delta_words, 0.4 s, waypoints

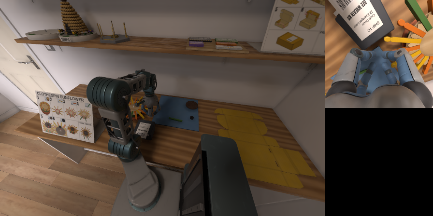R -79 558 530, -1 100 0, 3 0 100, 28, tips 0 -23 157, 23 0 158, 0 24 157, -23 0 157. Base. Head -78 44. Camera 674, 0 69 72, 100 0 0

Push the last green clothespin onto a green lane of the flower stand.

R right 100 down 24 away 13 cw 40 tipright 1 close 1t500500500i500500500m500500500r500500500 B500500500 E500500
